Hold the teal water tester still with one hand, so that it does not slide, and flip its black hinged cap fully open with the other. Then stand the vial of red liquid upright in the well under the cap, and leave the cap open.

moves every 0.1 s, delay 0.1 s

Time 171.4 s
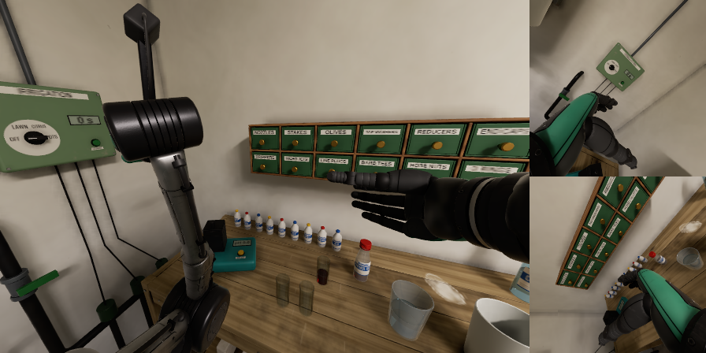C518 R536526317428508569565542563096t515488623i521606624m504606625r487607622l472604602e617559238 L451504342498512599600501501096t515512623i521394624m504394625r487393622l472396602e469583309 E523513

hold
E498510
E494535
E489567
E486591
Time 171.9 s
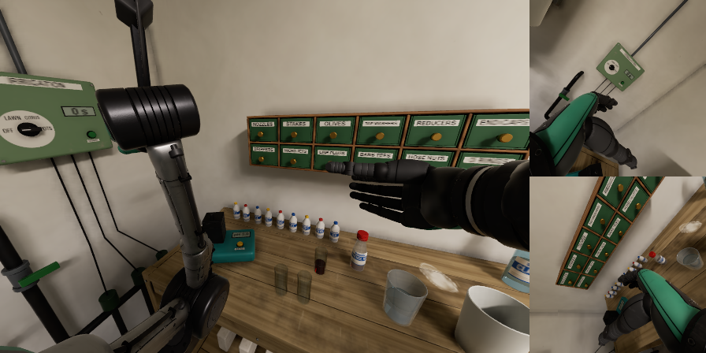C522 R535525317427508568564542564096t515488623i521606624m504606625r487607622l472604602e617557240 L449502341497512599600501503096t515512623i521394624m504394625r487393622l472396602e468581309 E523517

E485596
E488579
hold
hold
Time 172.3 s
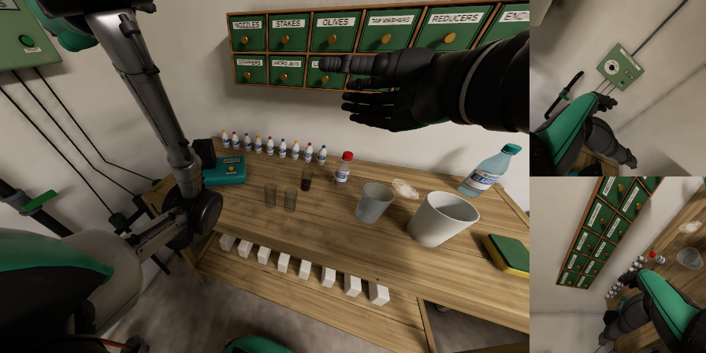C543 R530516320424508564561542567096t515488623i521606624m504606625r487607622l472604602e617549248 L443494340492512599600501508096t515512623i521394624m504394625r487393622l472396602e464573309 E519539

hold
hold
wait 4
Li498500500m500513500r500505501
Li496500500m500539491r500528499l501515506
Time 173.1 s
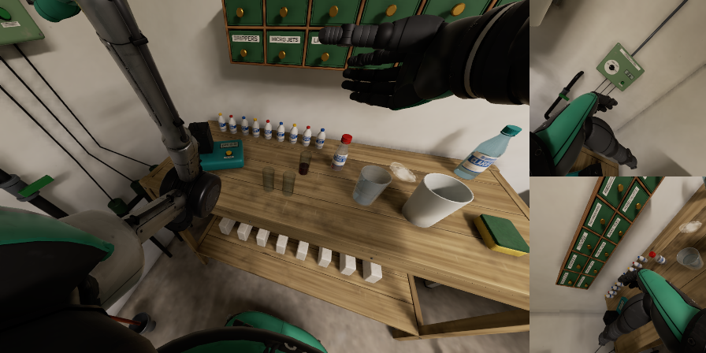C546 R530515321423508564560542568096t515488623i521606624m504606625r487607622l472604602e616548249 L443493340491512599600501509096t515512623i521394624m504394625r487393622l472396602e464572309 E519541

Li495500500m501556468r501560478l505546502
Lm502547454r502559452l507563478
Li498500500m502523460r504535447l506548454
Lr502508466l503520459
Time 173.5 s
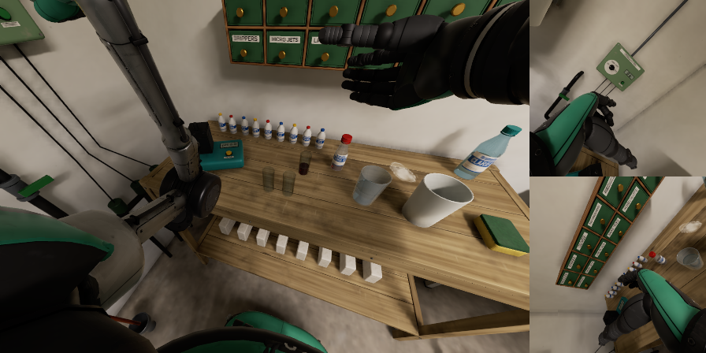C546 R530515321423508564560542568096t515488623i521606624m504606625r487607622l472604602e616548249 L443493340491512599600501509074t515512623i516395624m505450596r488452601l475442604e464572309 E519541

Lm501501492l501501477
Ll501499495
R500501500 L500501500r500500499l501500498e504502499
R500506501e500507502 L500506501l500500498e516509496
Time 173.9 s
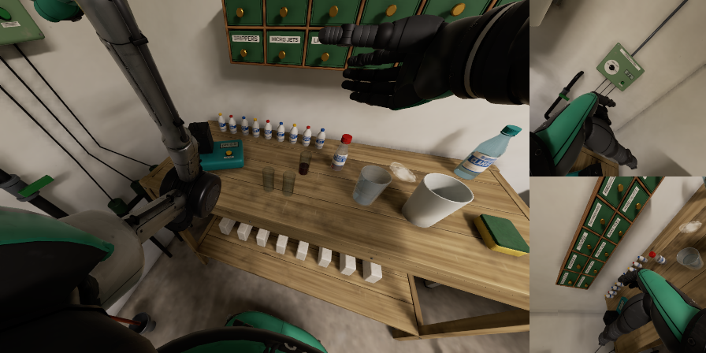C546 R530515321423508564560542568096t515488623i521606624m504606625r487607622l472604602e616548249 L443493340491512599600501509072t515512623i516395624m507456574r490460567l479462562e464572309 E519541

R501514501e500515504 L500514501l500500498e526517494
R501522501e501523506 L501521502e530523494
R501527502499500500500e502527506 L502527502l500499499e529528493
R500527502e502527506 L501528502e526528494
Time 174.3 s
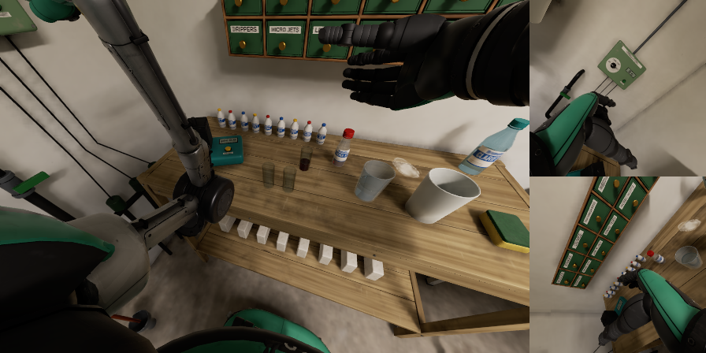C546 R529516320423508564560542568096t515488623i521606624m504606625r487607622l472604602e616549248 L442493339492513599600502508072t515512623i516395624m507457574r490460566l479462560e472573305 E519541

R500525500e502526506 L500525501500499500500e522525497
R500523499e502525507 L499523500e519522499
R500521500e501523508 L500521499500500500500e518519501
R500520500e501523509 L500521500e517519501
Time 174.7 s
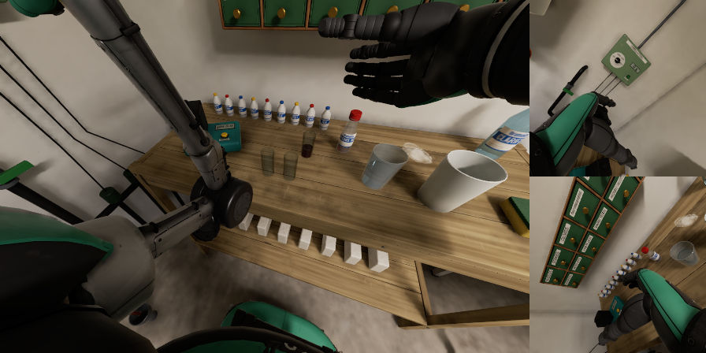C549 R528516316423508563560543567096t515488623i521606624m504606625r487607622l472604602e616549247 L441494335491513599600502509072t515512623i516395624m507457574r490460566l478461559e480573299 E519541

R499519500e501521509 L500519500e517517502
R499519499e502521509 L499519500e517516502
R499518499e502520510 L499519499e519515501
R499516498e502518511 L499516498e521512502
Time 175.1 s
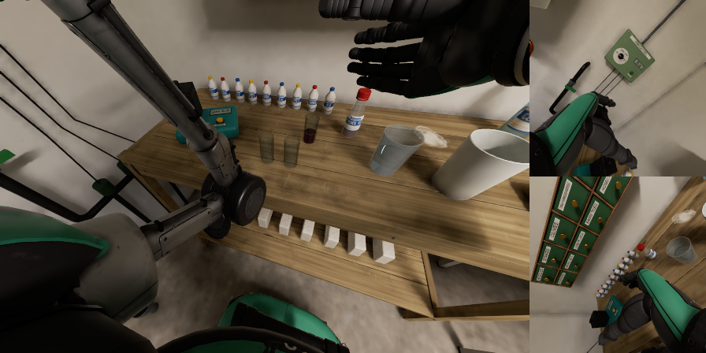C551 R526514312423508563560543568096t515488623i521606624m504606625r487607622l472604602e615547247 L439492331491513599600502509072t515512623i516395624m507457574r490460566l478461559e486570295 E519541

R499509499501500500500e502511512 L500510497e522504504
R499502499e502502506 L499503497501500500500e517499500
L499499498e509498497
L499498498
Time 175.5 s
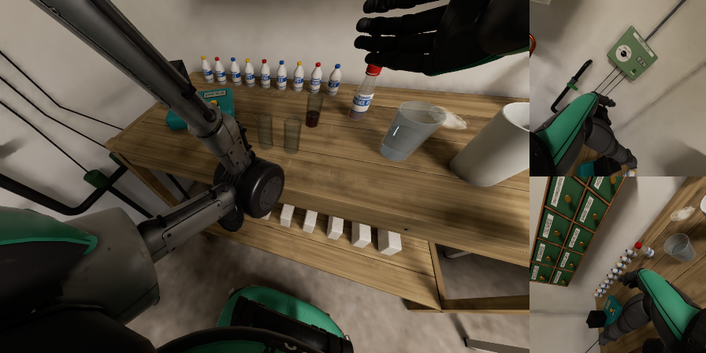C553 R524509307423508563560542568096t515488623i521606624m504606625r487607622l472604602e614542247 L438487325491513599600502509072t515512623i516395624m507457574r490460566l478461559e492563292 E519541

R500501499
hold
E501497
R500501500 E509479
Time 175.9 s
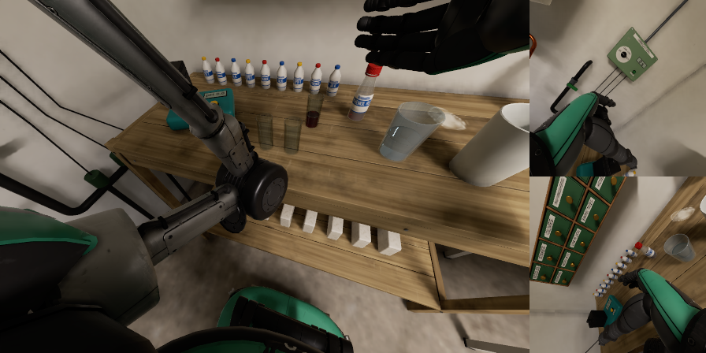C553 R525509308423508563560542568096t515488623i521606624m504606625r487607622l472604602e614542247 L438487325491512599600502509072t515512623i516395624m507457574r490460566l478461559e493563292 E519541

E522450
E535422
R500500500 E541409
E536419
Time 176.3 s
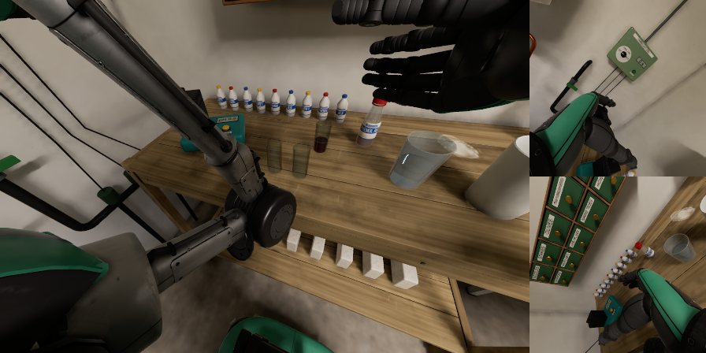C544 R530513304427508568564542564096t515488623i521606624m504606625r487607622l472604602e615546238 L444490328498512599600502502072t515512623i516395624m507457574r490460566l478461559e497566290 E523532

E524446
hold
hold
hold
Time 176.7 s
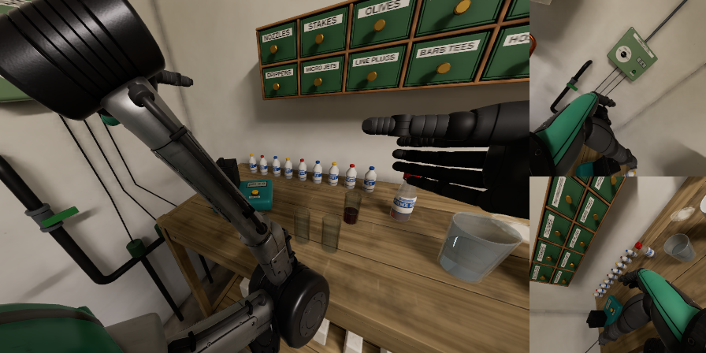C527 R538519299436508576572542556096t515488623i521606624m504606625r487607622l472604602e615552223 L456497333509512599600502490072t515512623i516395624m507457574r490460566l478461559e504573289 E530516

hold
hold
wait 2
Re505486491
Re509473482
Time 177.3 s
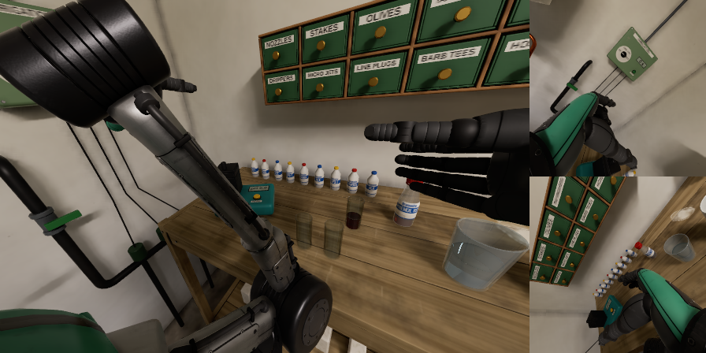C527 R538520299436508577572542555096t515488623i521606624m504606625r487607622l472604602e615552222 L456497333510512599599502490072t515512623i516395624m507457574r490460566l478461559e505573289 E530516

Re509469479
Re507472480
Re505472480
Re503472481
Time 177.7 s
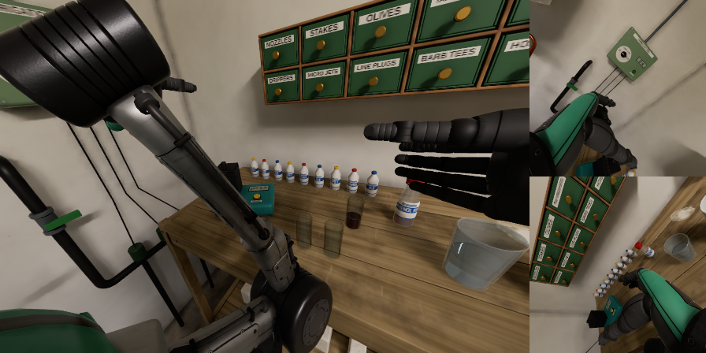C527 R538519299436507577572542555096t515488623i521606624m504606625r487607622l472604602e618541215 L456497333510512599599502490072t515512623i516395624m507457574r490460566l478461559e505573289 E530516

Re501473482
Re500475483
Re499475484
Re497475483
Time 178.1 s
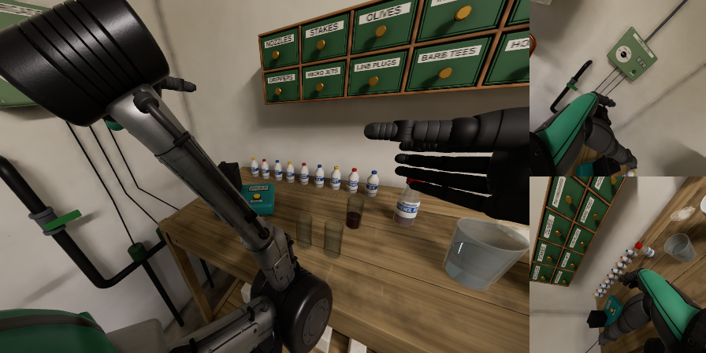C527 R538519299436507577572542556096t515488623i521606624m504606625r487607622l472604602e619530207 L456497333510512599599502490072t515512623i516395624m507457574r490460566l478461559e505573289 E530516

R498502503500499498500t500505501i500495501m500495500r500495500l500497502e497480490 L500502501499500500500
R495507510501496495500 L500507505498499500500e495506504
R492510518503493492500i500495501m500495500r500495500l500497502 L501510509497499500500e489509508
R490515523504491490500t500506500i500494500m500495500r500495500l500496502 L502514511495500500500e484512511
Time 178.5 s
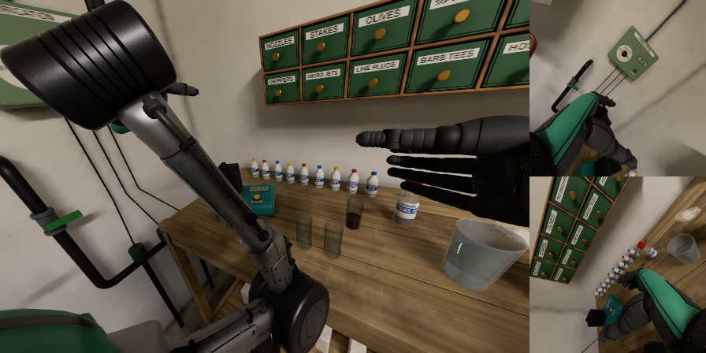C526 R537521301434509574571538559094t515492624i521601625m504602625r488602622l472602604e618523204 L457499334509514599600501491072t515512623i516395624m507457574r490460566l478461559e504574289 E530516

R487515525505490488500t500506500m500495500r500495500 L502514512495500500500e481512511
R486515526506489487500t500506500i500496500m500495500r500495500l500497501 L501516512495500501500e479514510
R486516526506489487500t500506500i500495500m500495500r500495500l500499501 L502518513494500501500e479515509
R487517526506489487500t500506500i500495500m500495500r500495500 L503519515493500500500e479514508
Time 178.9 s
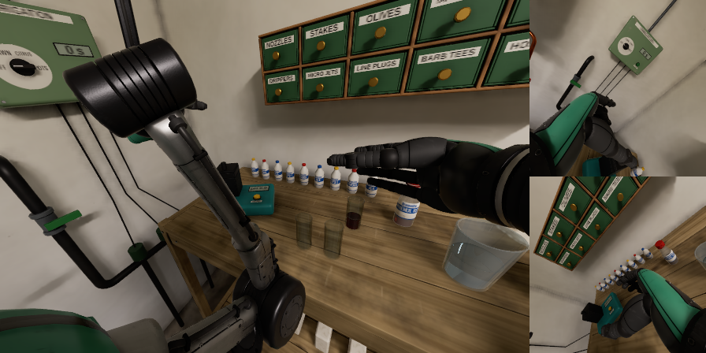C526 R531528312425516565567521572081t515499624i521595625m504596625r488596622l472598606e617525212 L457506339509521597600501491072t515512623i516395624m507457574r490460566l478461559e496580293 E530516

R487516527506489487500t500506500m500495500r500495500l500496502 L503520516493499500500e478513507
R487516527506489487500t500506500i500495500m500495500r500495500l500499500 L502521516493499501500e478513506
R486516526506489487500t500506500i500495500m500495500r500495500l500498501 L502520515493500501500e478512506
R486515526506489487500t500505500i500495500m500495500r500495500l501497501 L502520515493500500500e478510505
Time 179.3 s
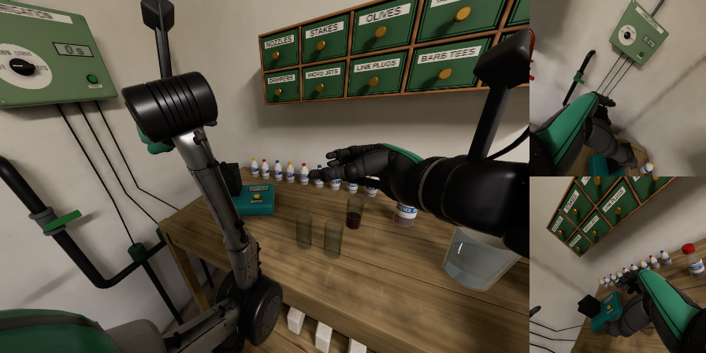C527 R525535322420526554556503583068t515506624i521588625m504590625r488590622l472595607e614528221 L458515346507531595600501492072t515512623i516395624m507457574r490460566l478461559e487586296 E530516

R486515526506489487500t500505500i500495500m500495500r500495500l501491503 L502520515493500500500e482509502
R486515526506489487500t500505500i500495500m500495500r500495500l500498501 L502520516493500500500e489509498
R486515527506489487500i500495500m500495500r500495500l500496501 L503520516493500500500
R486515527506489487500t500504500i500495500m500495500r500495500l500494500 L503520516493499501500
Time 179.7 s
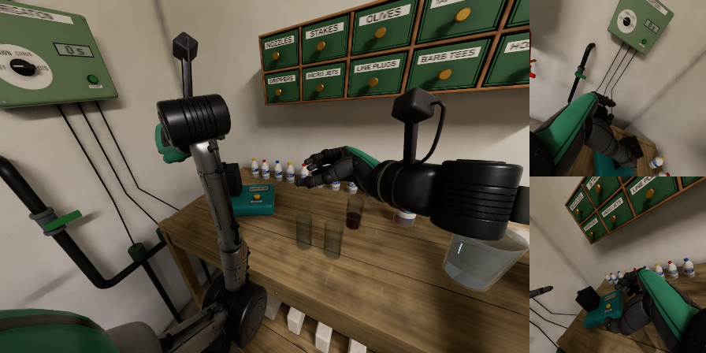C526 R519542333418537543541486590056t515512624i521582625m504584625r488584622l472591609e610527230 L459524353507540591600500492072t515512623i516395624m507457574r490460566l478461559e480590297 E530516

R486516527506489487500t500503500i500495500m500495500r500495500l500494501 L503521516493499501500e495507496
R486515527506489487500t500503500i500495500m500495500r500495500l500495500 L502521516493500500500e491507499
R485515527506489487500t500503500i500495500m500495500r500495500l500495500 L502521516493500500500e493506499
R484515527506489487500t500503500i500495500m500495500r500495500l500496500 L502520515494500500500
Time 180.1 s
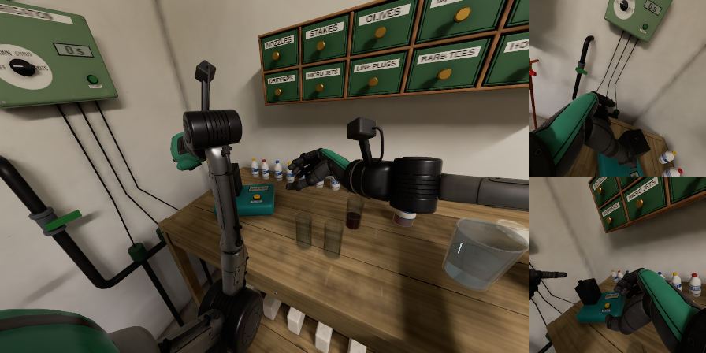C527 R513549344420549533521472594046t515516624i521576625m504578625r488577622l473583609e602524240 L460533359506549587600500493072t515512623i516395624m507457574r490460566l478461559e477593295 E530516

R485515528506489487500t500504500i500495500m500495500r500495500l500496500 L503519515494499500500
R485515528506489486500i500495500m500495500r500495500l500495500 L503519515494499501500
R484515527506490486500t500504500i500495500m500495500r500495500 L502518514494500501500
R484515527506490487500t500504500i500495500m500495500r500495500l500496500 L502517513494500500500
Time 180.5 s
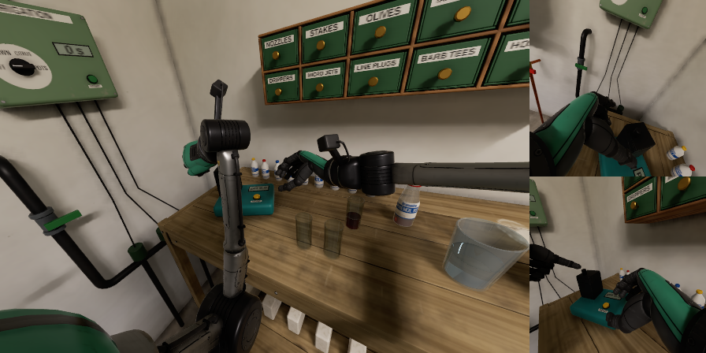C527 R507557355426562525499462593036t515520624i521570625m504571625r488571622l473577609e588520250 L461541366505557582600501494072t515512623i516395624m507457574r490460566l478461559e477594294 E530516

R485514527506490488500t500504500i500495500m500495500r500495500l500495500 L502515511495500500500
R486513525505490488500t500504500i500495500m500495500r500495500l500495500 L502513510496500500500
R487512521505492490500t500504500i500495500m500495500r500495500l500495500e467516518 L501511509496500500500
R489509516504493492500t500504500i500495500m500495500r500495500l500495500e475519513 L501509508497499500500
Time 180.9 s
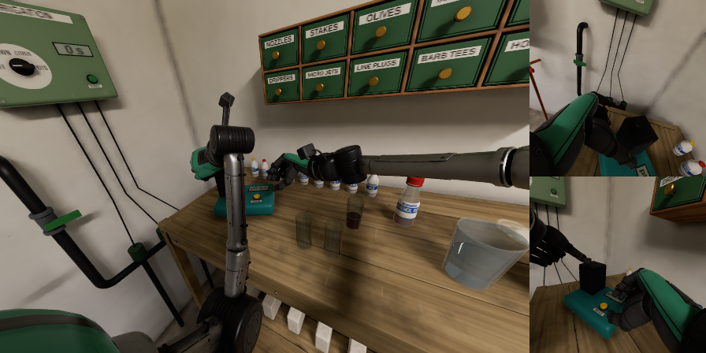C527 R501563366434573519478458588025t515524624i521564626m504565625r488565622l472571609e571521259 L462548370505562578600500494072t515512623i516395624m507457574r490460566l478461559e477595293 E530516

R493507511503496494500t500504500i500494500m500495500r500495500l500495500e482515510 L501507505498499500500
Rt500504500i500494500m500495500r500495500l500495500 L501503502499500500500
R499501501t500505500i500494500m500495500r500495500l500495500
Rt500505500i500494500m500495500r500495500l500495500
